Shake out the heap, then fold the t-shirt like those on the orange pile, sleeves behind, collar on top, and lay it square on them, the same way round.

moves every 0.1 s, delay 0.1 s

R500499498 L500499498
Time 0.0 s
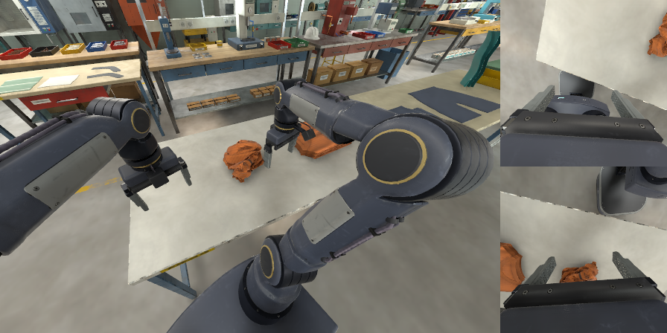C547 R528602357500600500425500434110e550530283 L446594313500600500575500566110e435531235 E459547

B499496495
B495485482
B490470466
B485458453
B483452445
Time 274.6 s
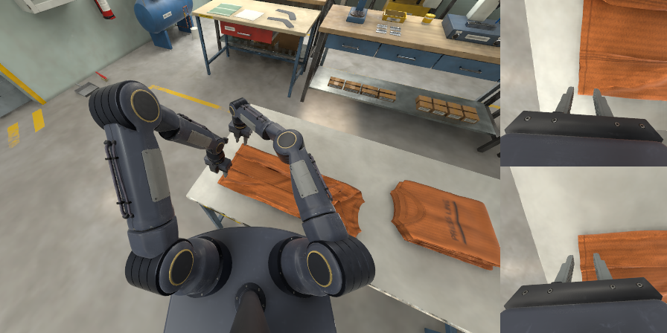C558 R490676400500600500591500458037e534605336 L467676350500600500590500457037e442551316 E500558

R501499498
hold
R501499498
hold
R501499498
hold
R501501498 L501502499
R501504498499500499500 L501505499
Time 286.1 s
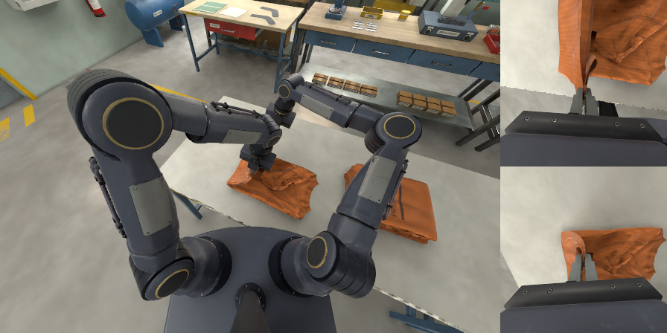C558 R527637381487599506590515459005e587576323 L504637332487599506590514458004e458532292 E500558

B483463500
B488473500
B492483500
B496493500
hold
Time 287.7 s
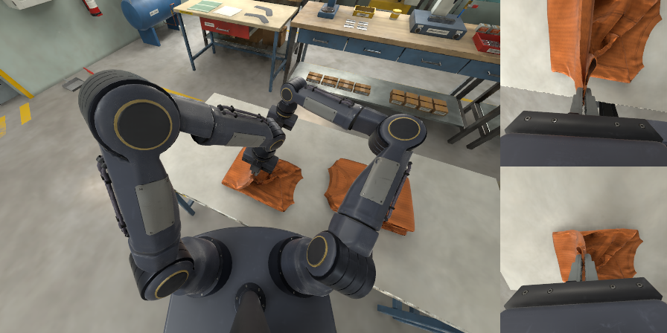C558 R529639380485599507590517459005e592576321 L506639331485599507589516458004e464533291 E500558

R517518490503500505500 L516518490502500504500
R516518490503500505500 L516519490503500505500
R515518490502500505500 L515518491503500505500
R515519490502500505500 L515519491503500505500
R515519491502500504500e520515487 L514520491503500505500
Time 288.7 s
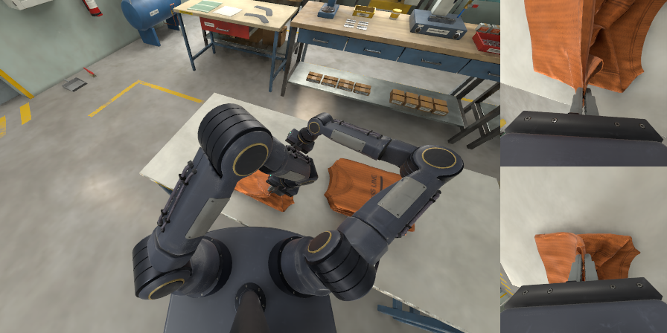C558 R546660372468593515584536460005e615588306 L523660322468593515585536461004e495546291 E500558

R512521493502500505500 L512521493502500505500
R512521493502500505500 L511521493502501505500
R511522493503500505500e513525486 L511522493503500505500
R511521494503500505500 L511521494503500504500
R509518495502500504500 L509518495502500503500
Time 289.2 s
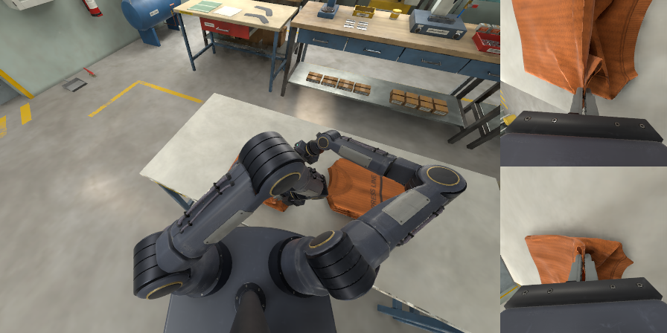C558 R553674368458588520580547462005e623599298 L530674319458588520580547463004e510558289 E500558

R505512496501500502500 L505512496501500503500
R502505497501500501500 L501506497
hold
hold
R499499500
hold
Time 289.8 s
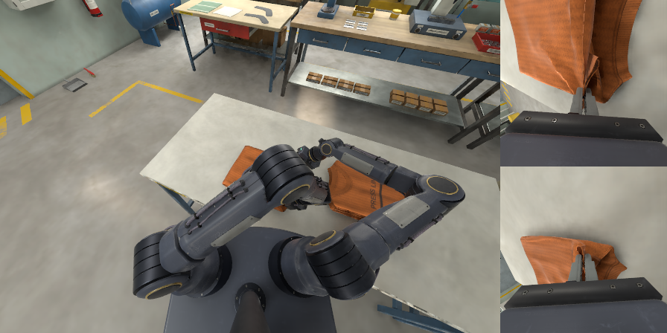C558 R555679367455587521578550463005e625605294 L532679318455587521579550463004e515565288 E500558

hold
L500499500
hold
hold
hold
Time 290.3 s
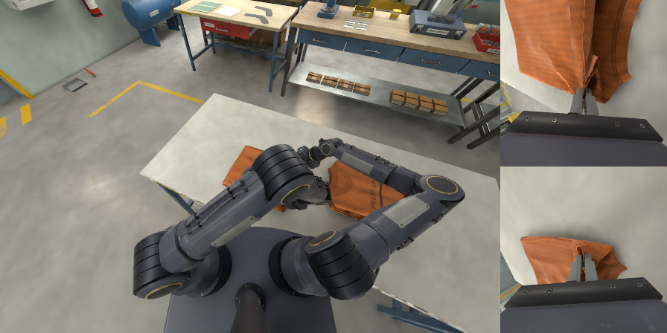C558 R555679367455587521578550463005e625605294 L533679318455587521579550463004e515565288 E500558

R500501499499500499500 L500501499500500498500
R501503499498500497500 L501503498499500497500
R501505498498500495500 L501505498498500495500
R502507498497500493500 L501506498497500494500
R502507498497500493500 L502507498497500493500
R502507498497500493500 L502507498497500493500
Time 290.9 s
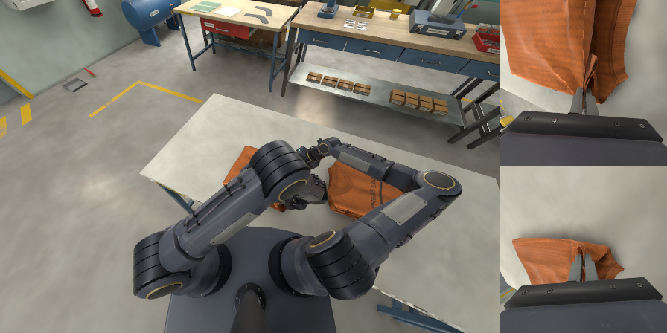C558 R556682367461590518582543461005e623602297 L533681318461590518582543462004e514565290 E500558

R502505498498500494500 L501506498498500494500
R501503499498500496500 L501504499499500496500
R500501498499500498500 L500502498499500498500
hold
hold
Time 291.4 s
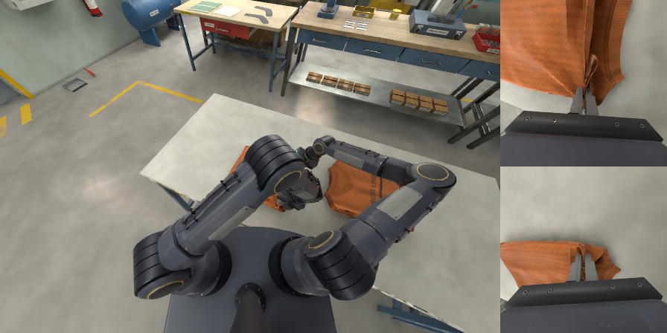C558 R557684366469594514585534460005e621600301 L535684317469594515585535460004e512564292 E500558

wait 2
L499499500500500500510
L499499500500500500504
R499500499500500500506 L500500499500500499507
hold
L499499499
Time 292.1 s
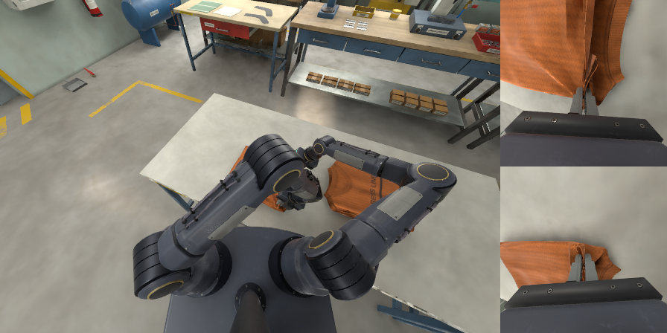C558 R557684366469594515585535460005e621600301 L535684317469594515585534460004e512564293 E500558

hold
hold
hold
hold
hold
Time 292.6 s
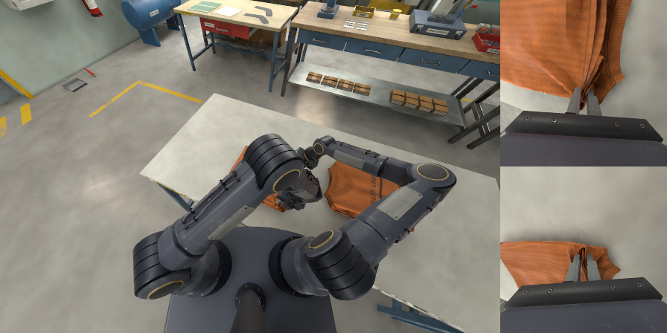C558 R557685366469594514585535460011e621600301 L535684317469594515585534460011e511564293 E500558

hold
hold
hold
hold
hold
hold
hold
hold
hold
hold
hold
hold
hold
hold
hold
hold
hold
hold
hold
hold
hold
hold
hold
hold
hold
hold
hold
hold
hold
hold
hold
hold
hold
hold
hold
hold
hold
hold
hold
hold
hold
hold
R499499500500500500505 L499500499500500500506
hold
R499499499
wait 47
R499499499500500499506 L499499499501500500505
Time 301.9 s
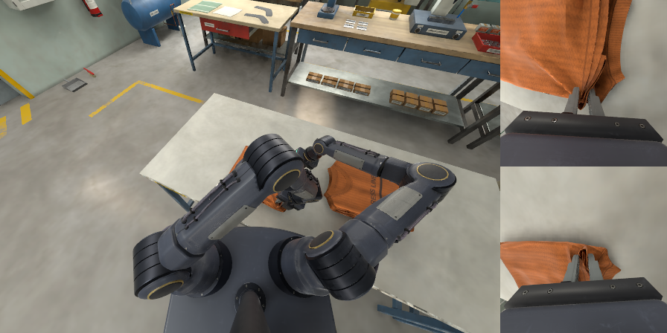C558 R557685366469594514585535460016e621600301 L535684317469594515585534460017e512564293 E500558

hold
L499499499500500500500
hold
hold
hold
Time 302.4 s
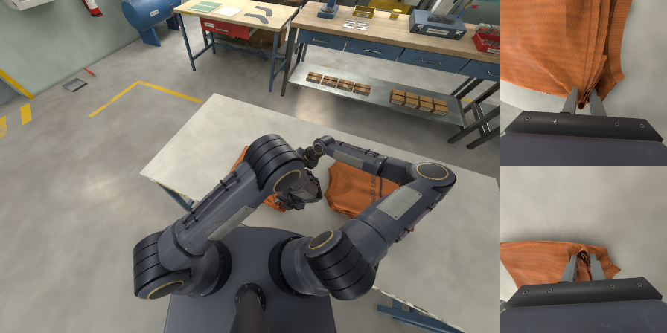C558 R557685366469594514585534460022e621600301 L534684317469594515585534460022e512564293 E500558

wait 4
R502497498 L501498499
R504496497 L504496497
R506494496 L507494496499500499500
R507492495500500499500 L507493495
R507490495499499498500 L506491496499500498500
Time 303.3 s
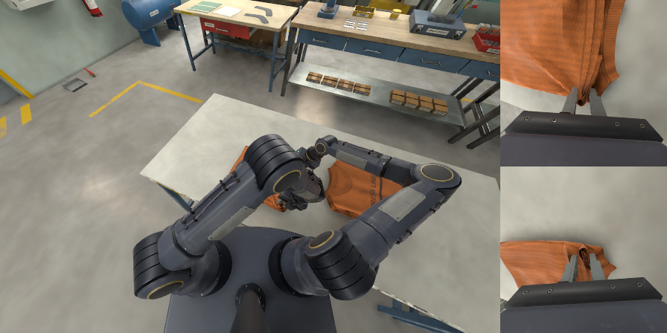C558 R559683365469594514585534460022e622599299 L536683316470594514585534460022e512564292 E500558

R506490495499499498514e502494495 L507490496499500498514
R505489496498500496500e500493498 L505489497498500496500
R503488497497500494532 L503489497497500494533
R502488498497500492500 L502489497497500492500
R502490497496500491521 L502490496496500491540
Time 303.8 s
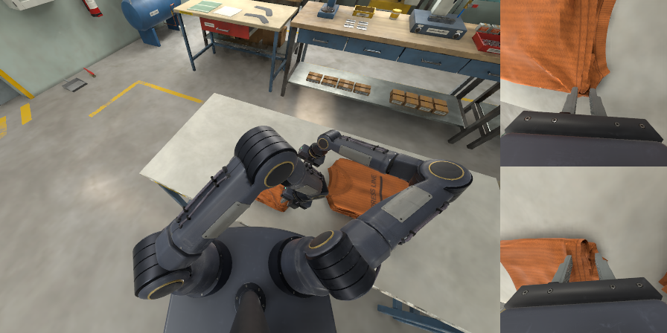C558 R563677363477597511588526460051e621593298 L540677315477597511588525459022e508559293 E500558

R502491497496500492500 L502491497496500492537
R501493498497500494500 L500493498498500495500
L500496498499500497500
R500498499
hold
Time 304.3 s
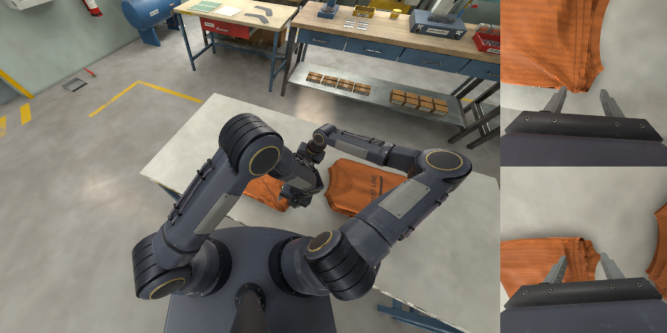C558 R564673363487599506590514459065e617587302 L541673314488599506590514458064e501554296 E500558

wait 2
R498499499
R498501499 L498502499
R499505500 L498506499
R499511500500500499500 L499511500500500500503
R499515501 L500515501499500499500
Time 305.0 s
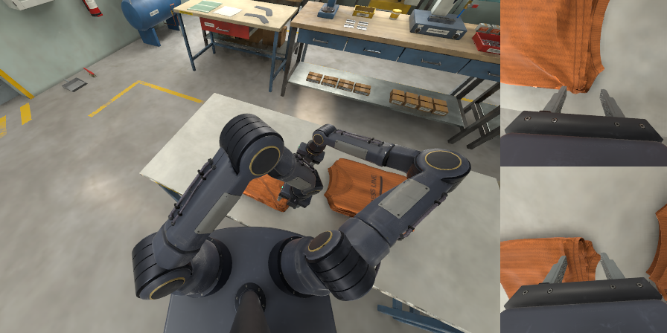C558 R564675363487599506590514459065e617588303 L541675314487599506590514458064e502555296 E500558

R499518501500501499503 L499518502
R498519501500501498500 L498518501500500499500
R499516500 L499516501500500499500
R499511500e499511504 L499512501500500499500
R499507500e500509502 L499507500
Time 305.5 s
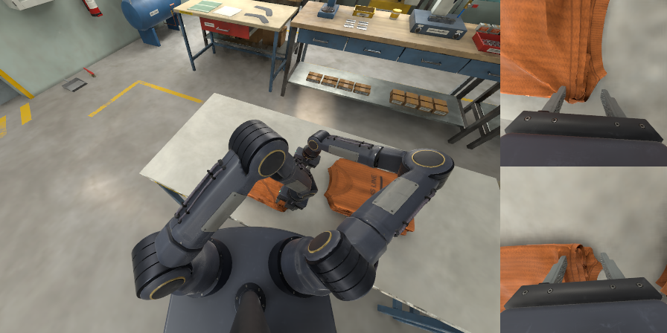C558 R564684364489599505590512458065e615592306 L541684315489599505590512458067e505561299 E500558

L499502499
L499500499
hold
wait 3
R499500499 L499500499
R499501499 L499501499
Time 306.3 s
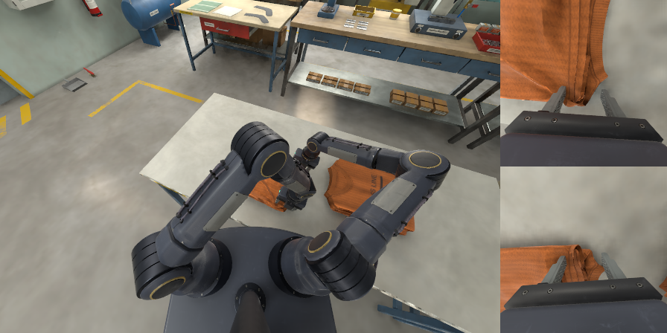C558 R563686364489599506590512458067e616594307 L541686315489599505590512458067e505563300 E500558

R499502499 L499502499
R499502499 L499502499
R499502499 L499502499
R499502500 L499502499
R499502500499500499500 L498503500
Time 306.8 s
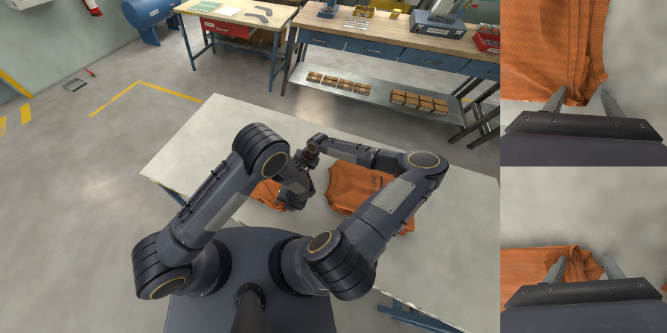C558 R563688364489599506590512458068e615595307 L541688315489599505590512458067e506563300 E500558

R499502499 L498503500
R499502499500500500500
L499502499
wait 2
R498501499500500500495 L498502499500500500496
R497501500 L497501500
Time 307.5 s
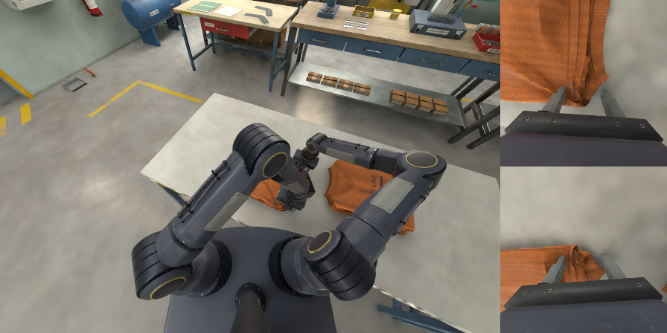C558 R563688364490599505590512458068e615596308 L541688315489599505590512458067e506564300 E500558

R496501500500500500489 L496501501500500500490
R495501501 L495501501
R496501501500500500490 L494501501500500500484
R496500500 L496500500
R497501500500500499494 L497501500500500500494
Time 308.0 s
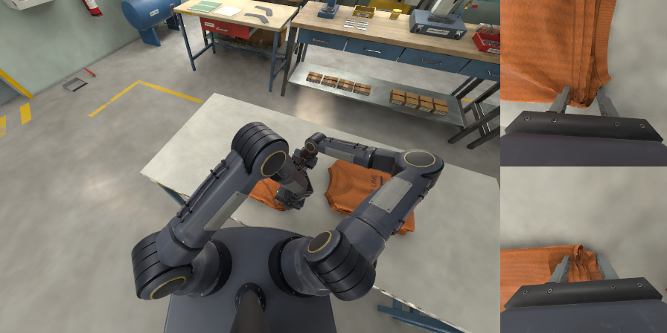C558 R562688365489599505590512458051e615596309 L539688316489599505590512458051e506563301 E500558

R496501500 L496501501
R496501500500500499494 L496501501500500499494
R496502500 L496502501
R497502500499500500495 L496502500500500500494
R497501500 L495501501
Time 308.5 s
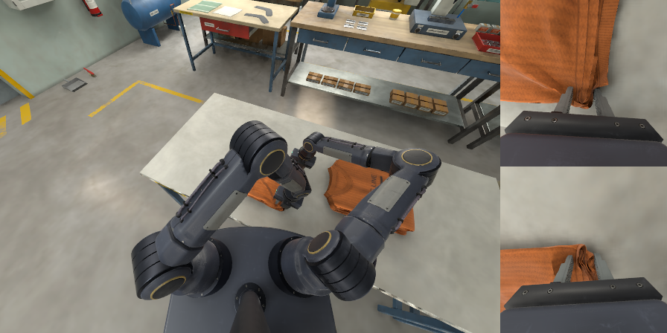C558 R560688366489599506590512458036e613596310 L538688317489599505590512458035e505563301 E500558

R497502500500500499493 L496501501499500499494
R496501500 L495502501
R497502500499500499494 L496502500500500500493
R496502500 L496501500
R497502500500500500494 L496501500500500500493
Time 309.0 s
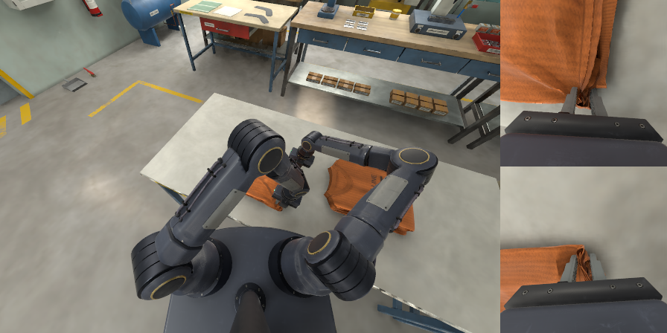C558 R559688367490599505590512458023e612596311 L536688317489599505590512457024e504563302 E500558

R497501500 L495502501
R497501500500501499493 L495502501500499500493
R496502501 L495501500
R496502501500500500493 L495502500499500500493
R496501500500500500493 L494502501499500500493
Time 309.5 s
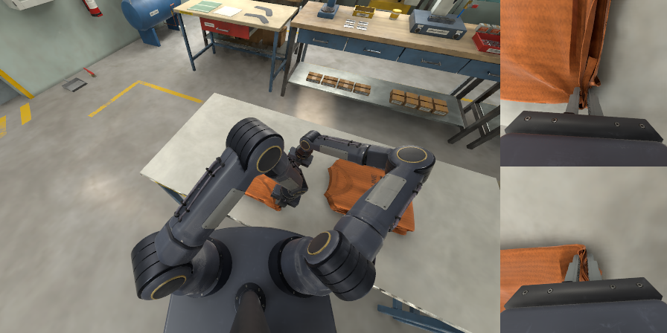C558 R557688367490599505590512458014e611596312 L535687318489599505590512458014e503562302 E500558

R496502500500500500495 L494502501500500500495
L495502500500500500495
R498501500
L498502500
hold
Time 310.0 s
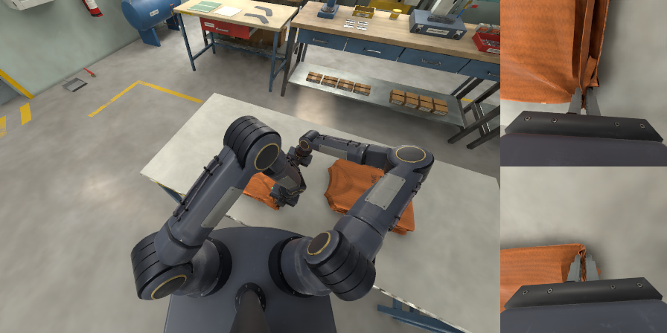C558 R556688368489599505590512458008e611596313 L534687319489599505590511458008e502561303 E500558

R499502499
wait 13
R498498500 L497499499
R498494500 L496494500
R497488500 L496489500
R496484500 L496485500501500500500
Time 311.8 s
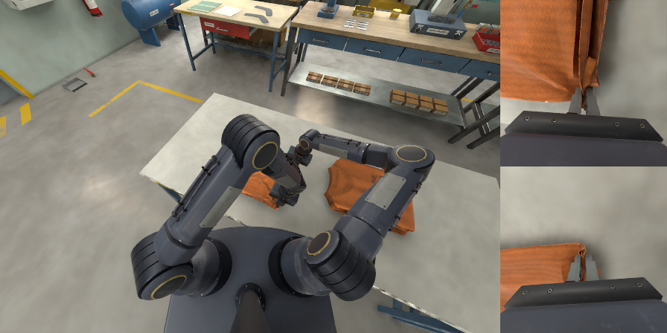C558 R556686368489599505590512458008e611595312 L533685319489599505590512458007e501560302 E500558

R496482500 L496483500
R496481501 L496482501
R496482501 L496483501500499501500
R497482501 L496483500
R497481500500499501500 L497482500501500501500
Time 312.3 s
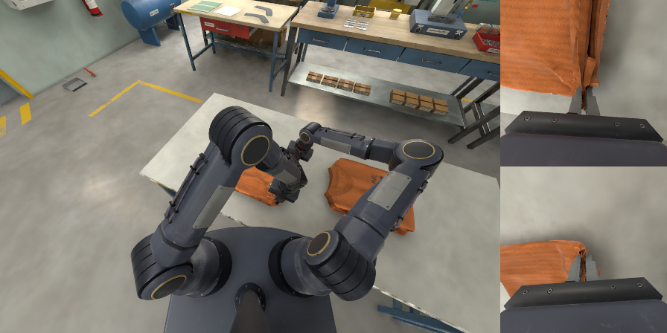C558 R554676368489599505590512458008e610589312 L531676319489599505590513458007e497554300 E500558

R496482500e501496498 L496483500
R496483501 L496483500
R496483501 L496483501
R497486500 L496486500
R498489500 L497490499
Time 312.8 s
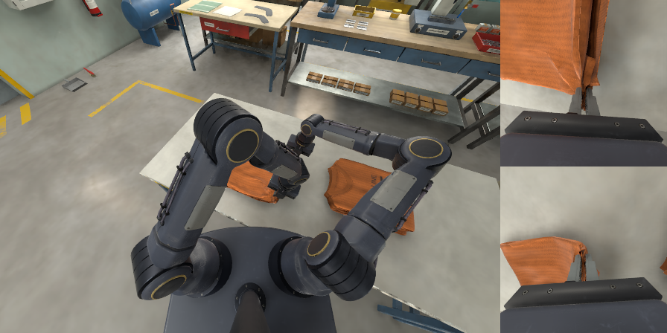C558 R553668369488599505590513458008e609585311 L530668320488599506590513458007e492548298 E500558

R499494500 L499495499500500501500
hold
hold
hold
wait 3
R497495500 L497495500
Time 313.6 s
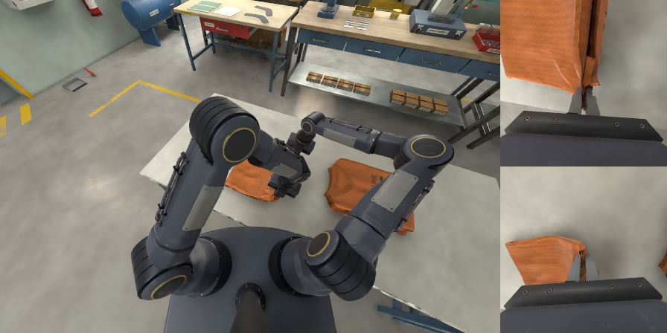C558 R553665369488599505590513458008e609584310 L529665320487599506590514458007e490547297 E500558

R495489500 L495490501500500499500
R493483501 L494484502
R492480502 L492480502500500499500
R492479503500500499500 L492479502500500499500
R492478503e494494503 L492479503
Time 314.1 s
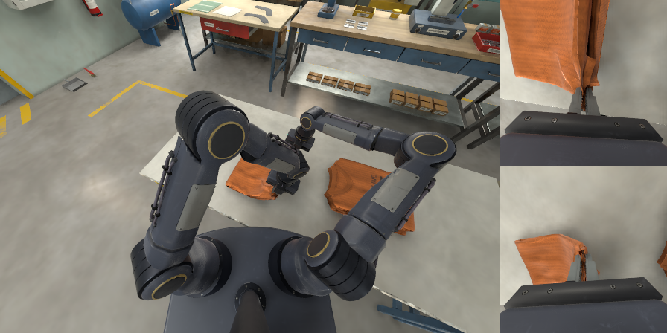C558 R550659370488599505590513458008e607581311 L527659321488599506590513458007e485543296 E500558

R492478502500500499500 L492479503499500499500
R493479502 L493478502
R493478502499500499500 L493478502500500499500
R493477501 L494478502500500499500
R494477501500500499500 L493478501
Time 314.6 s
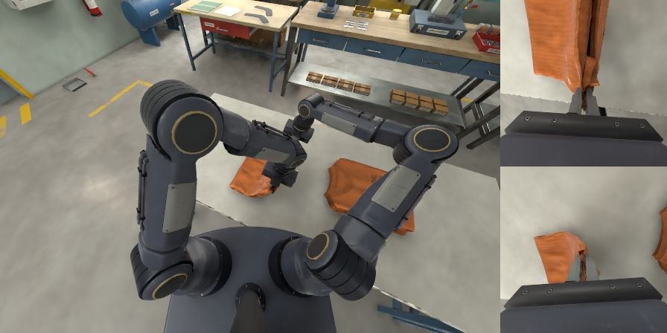C558 R547648372490599504590511458008e604576312 L524648323490599505590511458007e476537294 E500558

R495478502 L494478501500500499500
R494478501500500499500 L495478502499500499500
R494477501e493494502 L494478501499500499500
R495477501499500498500e492495503 L495477501499500498500
R496478501499500497500 L495478500499500498500
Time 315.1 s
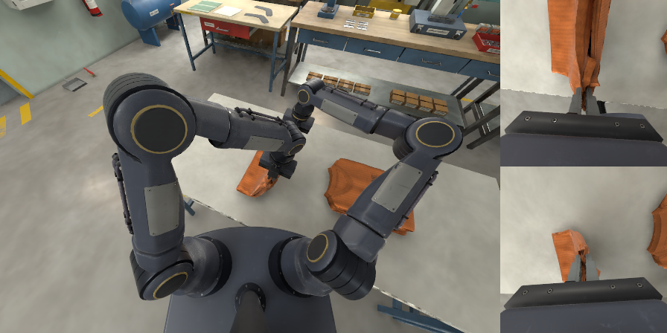C558 R544635373491600504590510458008e600570312 L521636324492600504590509458007e468533291 E500558

R495478501499500497500 L495478500499500498500
R496477500499500497500 L495477501499500497500
R496477500499500497500 L496477501499500497500
R496477500499500498500 L497478500499500498500
R498477500499500498500 L497478499499500498500
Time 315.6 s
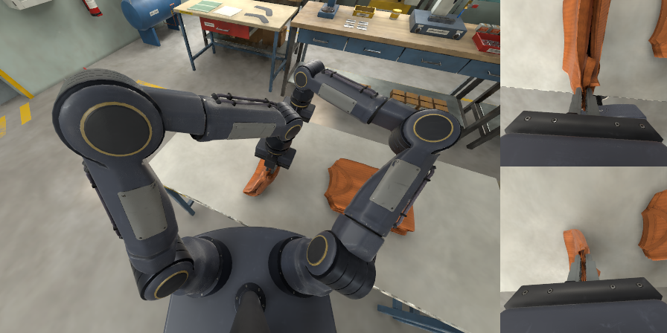C558 R542624374496600502591505458008e595565313 L519624325497600502590504458007e460530287 E500558

R499477499499500497500 L498477499499500497500
R499478499499500497500 L499477499
R500477498499500497500e492496503 L500477499499500498500
R502477498499500498500 L502477497499500498500
R503477498499500498500 L503477497499500498500
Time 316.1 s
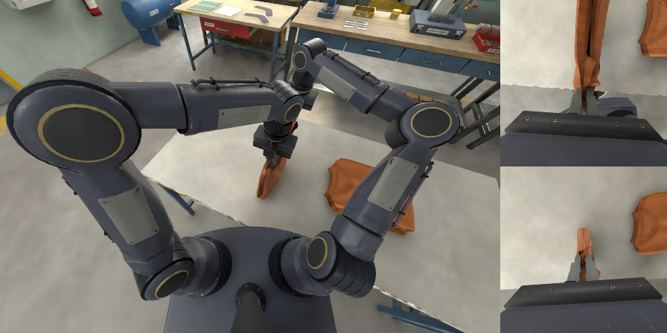C558 R542611374501600500591499458008e590561313 L518611325501600500590499457007e455529284 E500558

R504477497499500498500 L504478496499500498500
R504478496499500498500 L504478496499500498500
R505478496499500497500e491490496 L505478496499500498500
R505479496e490487494 L505479496
R505483496499500498500e492488494 L504483496499500499500
